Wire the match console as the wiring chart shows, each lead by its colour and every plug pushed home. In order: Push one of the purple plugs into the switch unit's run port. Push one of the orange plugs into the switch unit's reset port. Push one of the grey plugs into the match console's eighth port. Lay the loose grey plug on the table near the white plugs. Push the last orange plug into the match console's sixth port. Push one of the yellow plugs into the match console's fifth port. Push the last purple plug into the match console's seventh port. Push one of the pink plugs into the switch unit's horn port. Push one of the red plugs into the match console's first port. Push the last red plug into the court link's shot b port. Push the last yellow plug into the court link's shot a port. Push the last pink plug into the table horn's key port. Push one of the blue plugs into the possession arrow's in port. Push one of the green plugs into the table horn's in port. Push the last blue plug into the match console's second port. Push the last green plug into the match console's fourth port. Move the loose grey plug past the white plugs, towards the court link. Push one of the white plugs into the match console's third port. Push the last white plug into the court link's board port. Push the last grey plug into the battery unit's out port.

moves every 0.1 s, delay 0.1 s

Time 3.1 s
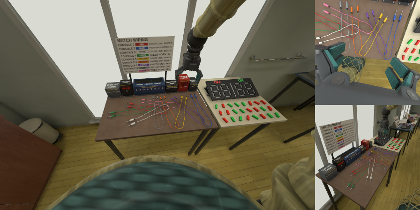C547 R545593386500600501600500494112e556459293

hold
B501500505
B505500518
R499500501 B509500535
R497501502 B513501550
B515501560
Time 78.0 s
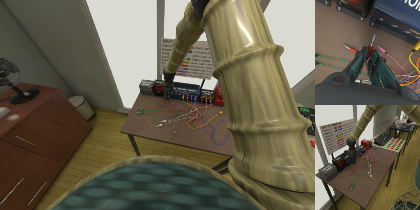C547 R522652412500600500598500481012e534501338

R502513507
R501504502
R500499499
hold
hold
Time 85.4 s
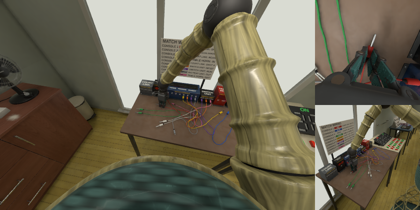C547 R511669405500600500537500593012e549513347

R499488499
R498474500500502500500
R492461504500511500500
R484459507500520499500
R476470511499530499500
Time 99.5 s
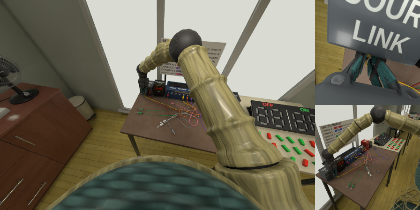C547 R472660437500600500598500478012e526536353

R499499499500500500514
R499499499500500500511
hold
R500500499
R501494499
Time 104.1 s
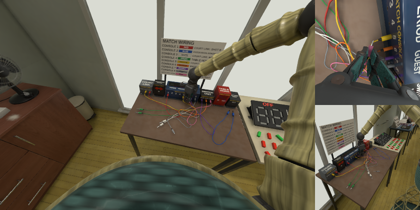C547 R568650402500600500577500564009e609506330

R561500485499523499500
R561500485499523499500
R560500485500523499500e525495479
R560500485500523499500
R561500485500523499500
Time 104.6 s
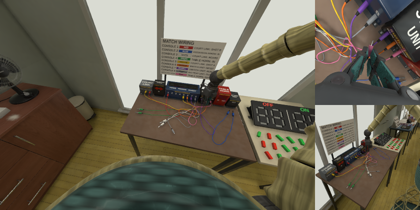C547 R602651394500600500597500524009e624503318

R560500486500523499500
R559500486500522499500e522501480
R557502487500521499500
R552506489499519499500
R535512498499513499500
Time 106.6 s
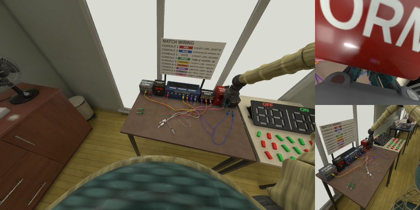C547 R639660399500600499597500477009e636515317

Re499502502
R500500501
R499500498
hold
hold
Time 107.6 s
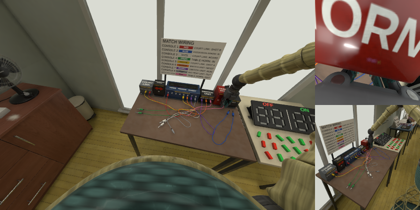C547 R639660398500600500597500477020e636514316

R500488499
R502479497
R511481483
R522490469500501501500
R529498462500502501500
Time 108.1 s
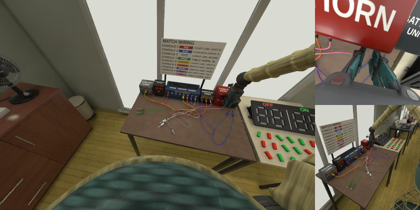C547 R644653391500600501597500476020e640509308

R530503461499502500540
R523503469499501500540e516497477
R514501479499500500540e512499483
R508500489499500499523e505499492
Re500499499
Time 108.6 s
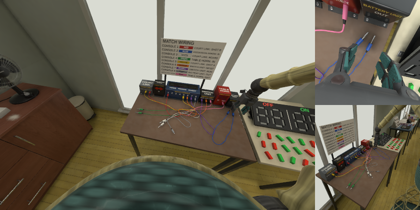C547 R655654377500600500597500475064e647507297

hold
R499499500500500500500
hold
hold
R499500500
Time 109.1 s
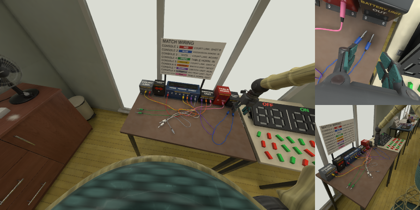C547 R655654377500600500597500475064e647507297

hold
hold
hold
hold
R498504500500504500460
R497508499500507500500
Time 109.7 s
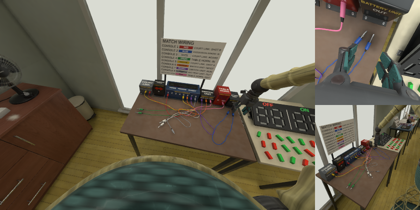C547 R655655377500600500596500472062e647507298

R497510499500507500500
R497510500500507500500
R498510500500507500500
R498511499500506500500
R498512499
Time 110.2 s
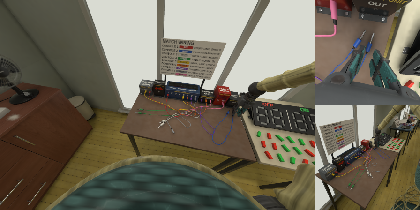C547 R654661377500600500592500460024e645509302

R499511500501502500500
R499511500
R499512500
R499510500
R500508500
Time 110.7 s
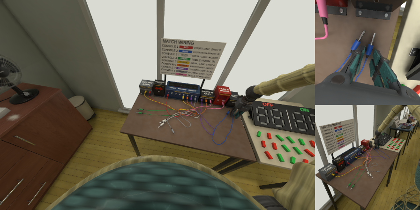C547 R654667377500600500591501459024e644513305

R500506500
R499504499
R499503499500500499490
R499503499499500500490
R500503499499500500479
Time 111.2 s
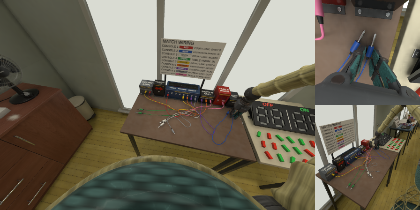C547 R654669377500600500591500459014e644514307

hold
hold
hold
hold
hold
R501489499
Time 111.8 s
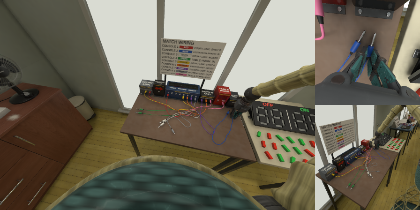C547 R653669377500600501591500459012e644514307

R499475500e500485487
R486464504500499500500
R471462506
R456470511499498500500
R445481514499498500500
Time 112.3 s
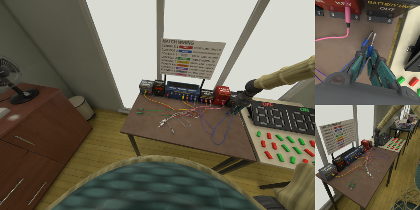C547 R642653380500600500592500460012e637502304

R441490514500498500500e467486520
R440495514500498500500e468490521
R440497515500498501500
R439499515500497501500
R439500515
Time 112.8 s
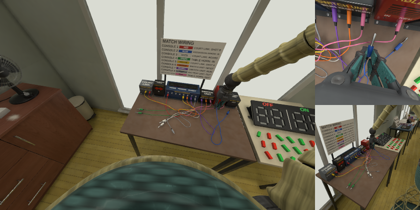C547 R610650388500600500593500464012e617496317

R439500515500498500500e464498522
R439500515500497501500
R440500515
R440500515501498500500
R439500515501498500500
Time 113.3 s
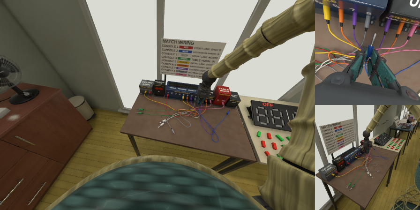C547 R576650396500600500595499468012e595495328

R438499516500497500500e464505516
R439499516500497501500e466507515
R441501515500498501500e464507514
R440500515500498501500e463507513
R439499515501498500500e462508512
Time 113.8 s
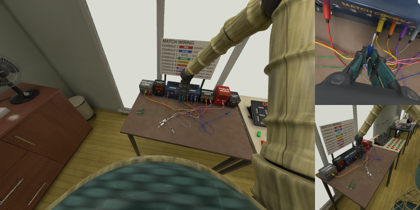C547 R543650405500600499596500472012e574499337

R440500514501498500500e462510512
R440500515500498501500
R440501515500497501500
R442503515
R448505515501498500500
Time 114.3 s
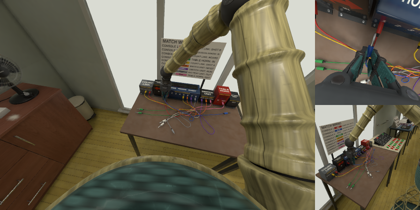C547 R510651413501600499597499476012e552506343

R467512514
R487517512
R498513507
hold
hold
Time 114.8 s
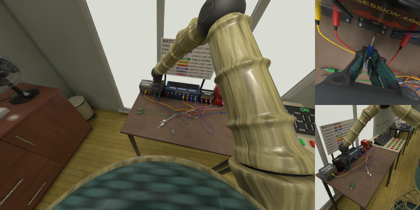C547 R501657418500600500597500478012e545513346

hold
hold
R499506504e504508505
R496510507e502514507
R497509509500499500500e499512506
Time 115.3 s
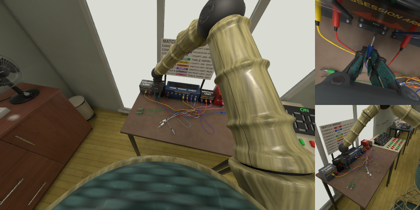C547 R501658420500600500597500477012e546516348

R499505509e499509504
R501500510e501506503
R502500511e502507503
R503500514e503508504
R503500516e502508504
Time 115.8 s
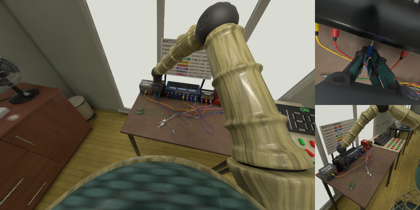C547 R501660426500600500598500478012e546520350

R503500516
R503500516
R503500514
R501500507
R500500502
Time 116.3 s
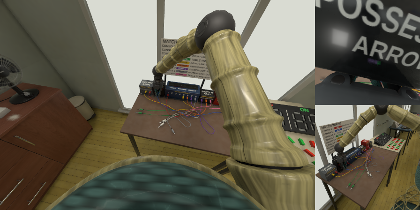C547 R502660431500600499598499478012e547524352

R499500499
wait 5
R499499499
hold
hold
R499499499500500500515
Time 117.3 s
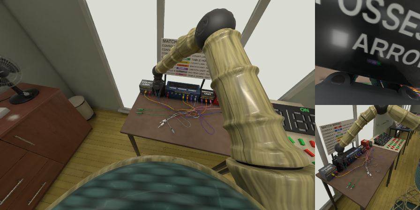C547 R502660430500600500598500478012e546523351

R499499499500500500511
hold
R500500499
hold
R500500500
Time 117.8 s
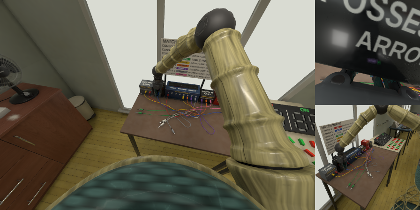C547 R502660430500600500598500478023e546523351

R499493500
R499481499500499501500
R494476491500491501500
R484481477500478500500
R475489466500467500500
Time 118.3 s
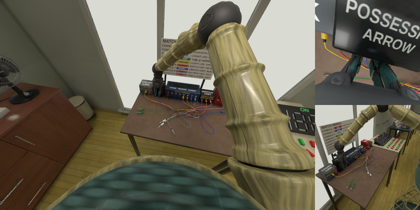C547 R500653427500600500599501488023e547516348

R471493462500461500500e505488494
R471497460499460500540
R472500460499460500540
R471503460499460500538
R470504460499460500500e500501501
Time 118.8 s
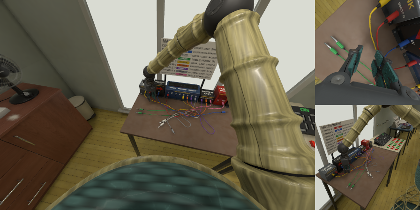C547 R484650406500600500581500558060e548510345

R471505461499461501500e500503502
R473507463499463501500e497504502
R477506469500469500500e496505502
R483504477500477500500e497504502
R490502485499486501500
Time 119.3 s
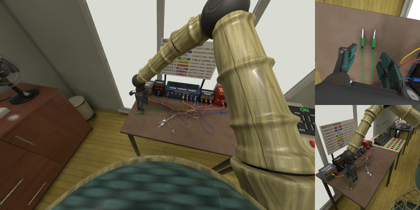C547 R470653386500600501528499596064e546512346

R496501494
R499500499500499500500
hold
hold
R501506500500499500460
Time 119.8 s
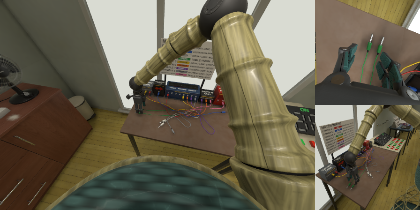C547 R468654384500600500519500598064e546512346

R501512501500498500500
R500515501500497500500
R500514501500497500500
R501514501
R501513501500499500500
